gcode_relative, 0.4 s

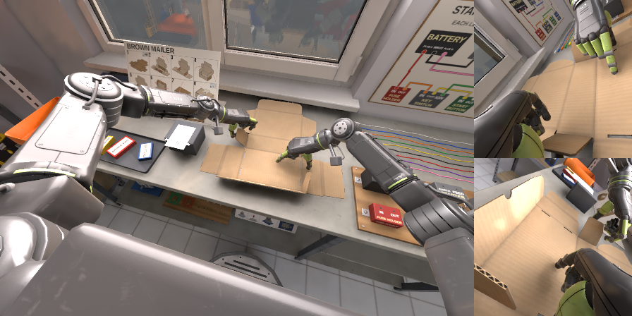R 525 -78 13, -1 1 -100, 0 100 1, 73, tips 15 -14 122, 15 104 124, 6 44 75, -10 40 67, -22 39 60. L 603 135 43, 16 -21 -97, -56 78 -26, 26, tips 16 -18 107, 16 -75 108, 6 -44 75, -10 -40 66, -21 -39 60. Base. Head 16 54. Camera 90 21 594, 56 16 -81, 28 -96 0

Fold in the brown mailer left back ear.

T1 G91 G1 X0.0 Y0.0 Z0.0 A0.0 B0.0 C0.0 S57.6
T2 G91 G1 X0.7 Y-42.4 Z11.1 A1.0 B0.7 C0.0 S25.6
